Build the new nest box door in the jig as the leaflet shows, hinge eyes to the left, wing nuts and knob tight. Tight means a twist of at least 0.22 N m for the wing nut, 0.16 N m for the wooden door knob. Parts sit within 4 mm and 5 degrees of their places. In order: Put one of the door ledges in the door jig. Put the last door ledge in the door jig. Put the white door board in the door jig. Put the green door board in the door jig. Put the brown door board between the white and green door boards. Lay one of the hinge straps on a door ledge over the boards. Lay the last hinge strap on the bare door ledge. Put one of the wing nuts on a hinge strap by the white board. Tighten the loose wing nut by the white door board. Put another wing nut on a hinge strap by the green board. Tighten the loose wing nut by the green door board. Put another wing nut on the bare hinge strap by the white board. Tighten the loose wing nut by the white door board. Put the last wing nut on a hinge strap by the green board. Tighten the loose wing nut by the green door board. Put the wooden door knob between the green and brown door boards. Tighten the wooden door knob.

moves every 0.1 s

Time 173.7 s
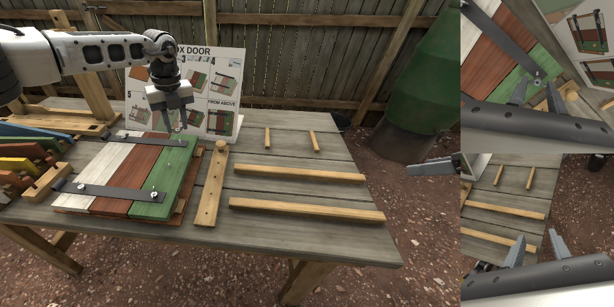C542 R592571318480579559595500531044e626549221 L460584370500600500590500543034e418521312 E512542

hold
hold
L500507500
L500513500
L500516500501500500500
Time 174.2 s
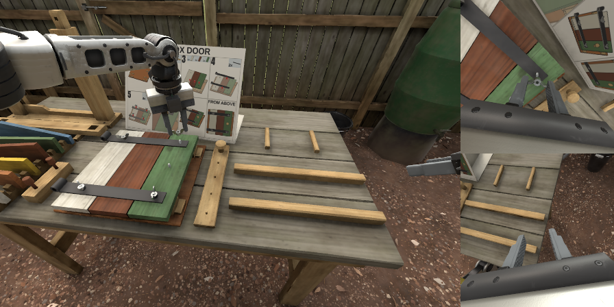C542 R592571318480579559595500531044e626549221 L460587370500600500590500543034e418522312 E512542

L500515500
L499513500
L499509500
L500507500
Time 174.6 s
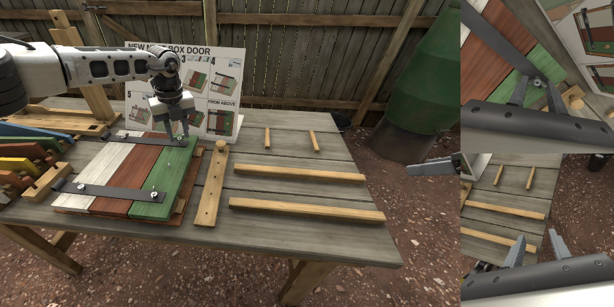C542 R592571318480579559595500531044e626549221 L460593370500600501590500543034e418525312 E512542

L500506500
L500504500
hold
hold
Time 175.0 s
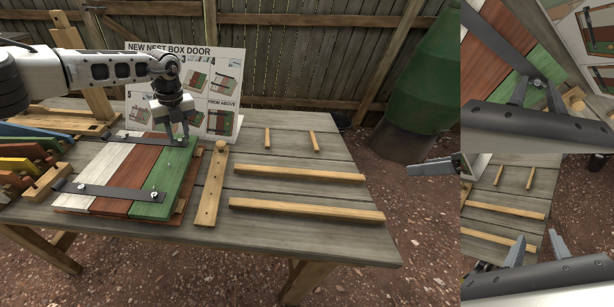C542 R592571318480578559595500531044e626549221 L460594370500600501590499543034e418525312 E512542

L500502500500523501500
L500502500500546501500
L500502500500556501500
L500502500500553501510e501501501
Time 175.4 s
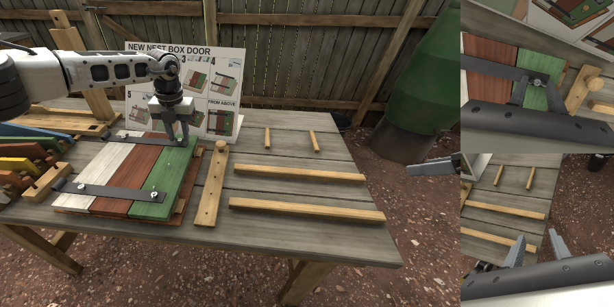C542 R592571318480578559595500531044e626549221 L460594370501600501598500482037e417526312 E512542

L500502500500534501500
L501501501500513501500
L502503507
L505506512
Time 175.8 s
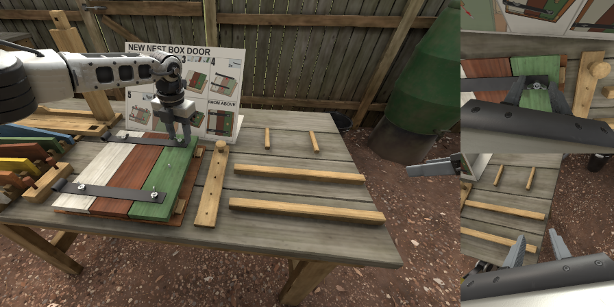C542 R592571318480579559595500531044e626549221 L460596372500600501593501462044e419527313 E512542

L510505510
L513501505
L512499501
L511500498
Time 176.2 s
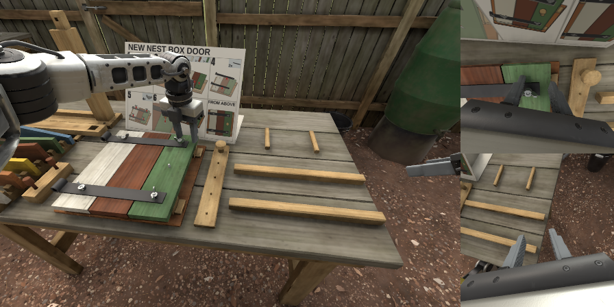C542 R592571318480579559595500531044e626549221 L465596373500600501593501462044e424528315 E512542

L514500494
L518500491
L513500489
L505500486
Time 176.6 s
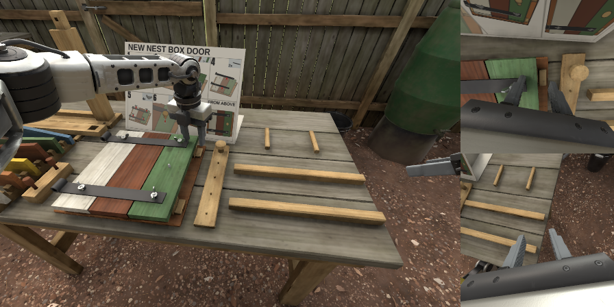C542 R592571318480579559595501531044e626549221 L471597369500600501593501462044e426528315 E512542

L496500481
L490500476
L487500481
L486500491
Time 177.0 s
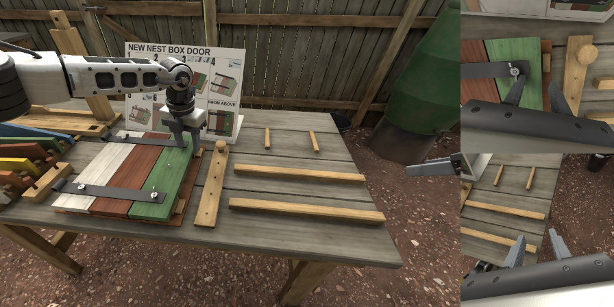C542 R592571318480578559595501531044e626549221 L467596362500600501592501462044e417526312 E512542

L483500501
L481500507
L485500512
L494500515
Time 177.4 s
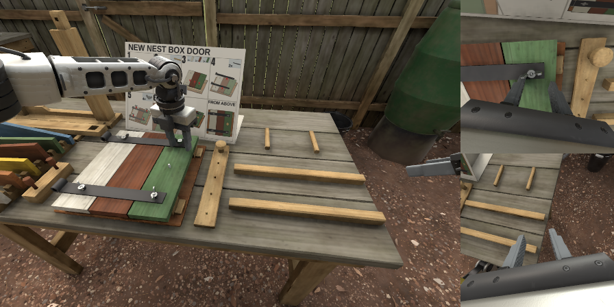C542 R592571318480578559595500531044e626549221 L461596365500600501593500462044e414527311 E512542

L504500520
L510500524
L514500519
L515500508
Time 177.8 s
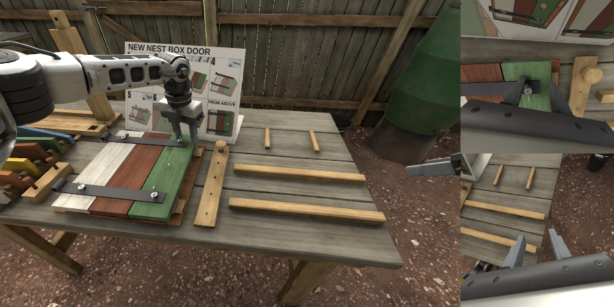C542 R592571318480579559595500531044e626549221 L465596372500600501593501462045e423528314 E512542

L517500498
L518500492e506494501
L514500487e499493499
L506500484
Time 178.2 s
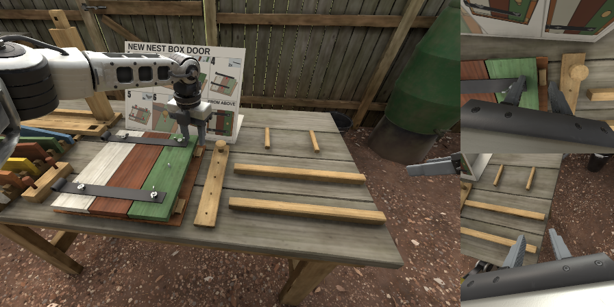C542 R592571318480579559595501531044e626549221 L471596369500600501593501462045e426526315 E512542

L495500480
L489500477
L486500482
L485500492
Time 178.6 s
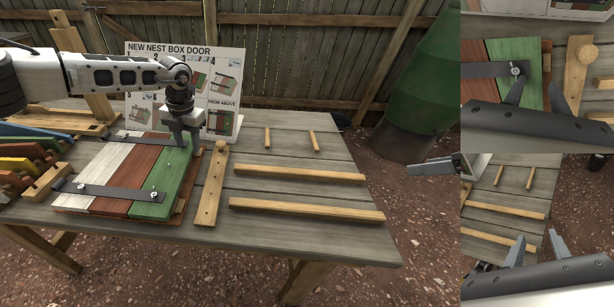C542 R592571318480578559595501531044e626549221 L467596361500600501592501462044e417525312 E512542

L483501502
L482501508
L487500507
L494500503
